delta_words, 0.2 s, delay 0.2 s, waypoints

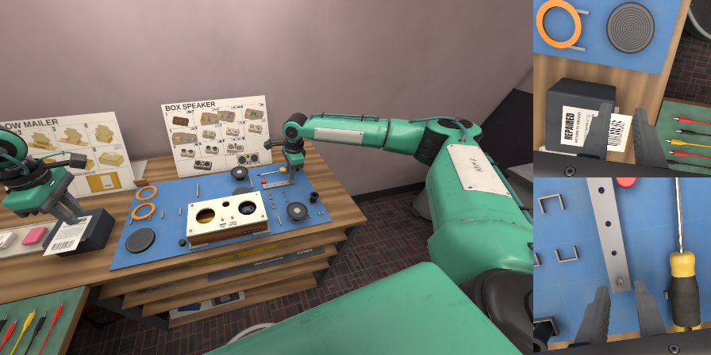R 95 510 545, 0 100 0, -24 0 97, 25. L -476 391 268, 0 100 -1, 24 -1 -97, 22. Base. Camera 572, 0 70 72, 100 0 0

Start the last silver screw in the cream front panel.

R right 1 down 18 near 3 tipaway 0 L left 1 tipaway 1 B500500500
